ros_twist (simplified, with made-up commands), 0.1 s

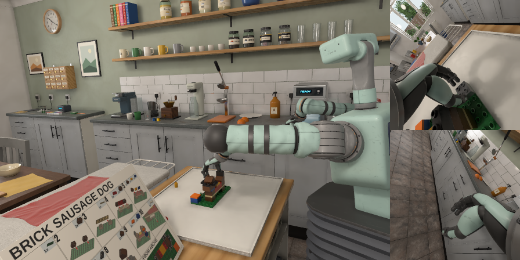R 488 -323 996, 3 0 -100, 90 -43 2, 40, tips 13 13 104, 20 66 105, 5 66 105. L 567 195 900, 0 -3 -100, -95 -31 1, 31, tips 14 -18 104, 20 -62 105, 6 -62 105. Base. Camera -249 1011 1385, 73 -65 -22, -67 -74 -6

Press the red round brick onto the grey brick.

right_twist: {linear: {x: 0.000, y: 0.000, z: 0.000}, angular: {x: 0.00, y: 0.00, z: 0.00}}
right_gripper: {position: 0.041}
right_thumb: {thumb_x: 0.000, thumb_y: 0.000, thumb_z: 0.000}
right_index: {index_x: 0.000, index_y: 0.000, index_z: 0.000}
right_middle: {middle_x: 0.000, middle_y: 0.000, middle_z: 0.000}
left_twist: {linear: {x: -0.036, y: 0.027, z: 0.198}, angular: {x: 0.00, y: 0.00, z: 0.09}}
left_gripper: {position: 0.029}
left_thumb: {thumb_x: -0.005, thumb_y: 0.012, thumb_z: 0.000}
left_index: {index_x: 0.000, index_y: 0.000, index_z: 0.000}
left_middle: {middle_x: 0.000, middle_y: 0.000, middle_z: 0.000}
cmd_vel: {linear: {x: 0.000, y: 0.000}, angular: {z: 0.00}}
